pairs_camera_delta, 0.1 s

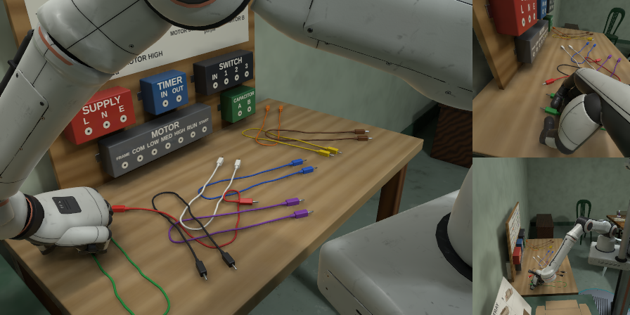R -312 156 764, -27 60 75, 77 -33 54, 10, tips 25 44 155, 25 90 157, 8 62 105, -14 57 94, -30 55 84. Base. Camera 497, -4 -88 -48

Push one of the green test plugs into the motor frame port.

position x=-2 y=+5 z=+0 grip=-1 thumb thumb_x=+0 thumb_y=-1 thumb_z=+0 index index_x=+0 index_y=+0 index_z=+0 middle middle_x=+0 middle_y=+0 middle_z=+0 ring ring_x=+0 ring_y=+0 ring_z=+0 little little_x=+0 little_y=+0 little_z=+0 | base forward=+0 left=+0 turn_left=+0.0
